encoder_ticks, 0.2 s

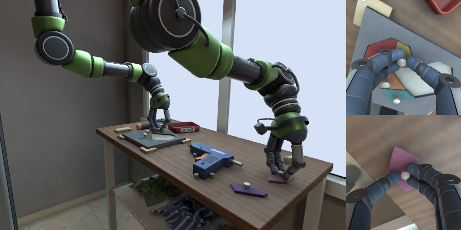R joints 9 11 68 -37 -91 -70, 485 -347 25, 1 2 -100, 44 90 2, 10, tips 0 -14 145, 12 13 147, -12 12 147. L joints -2 -5 88 37 -70 105, 449 149 38, -1 2 -100, 38 -93 -2, 5, tips 0 13 145, 12 -6 146, -12 -12 147. Torso joints 774. Base. Camera -35 -546 261, 62 76 -19, 78 -63 1
2149,2174,2817,1630,1007,1256,10,0,-14,145,12,13,147,-12,12,147,2027,1995,3053,2473,1249,3244,5,0,13,145,12,-6,146,-12,-12,147,774,0,0,2048

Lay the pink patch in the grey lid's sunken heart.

2149,2174,2817,1630,1007,1256,2,0,-9,145,12,9,147,-12,7,147,2027,1996,3052,2472,1250,3244,11,0,16,145,12,-10,146,-12,-15,147,774,0,0,2048
